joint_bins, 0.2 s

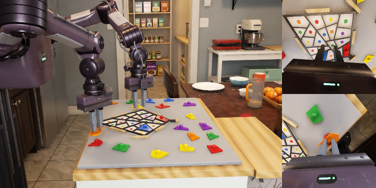R joints 117 52 -123 133 -71 4 34, 347 -198 81, 0 0 -100, -73 -68 0, 13. L joints 109 8 -117 87 -67 20 107, 497 9 88, 0 0 -100, 87 49 0, 27. Torso joints 758. Base. Camera 497 -1047 443, 1 96 -28, 100 -1 -2

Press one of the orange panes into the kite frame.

126 102 134 123 134 134 77 0 141 151 117 155 137 126 75 63 128 128 128 128
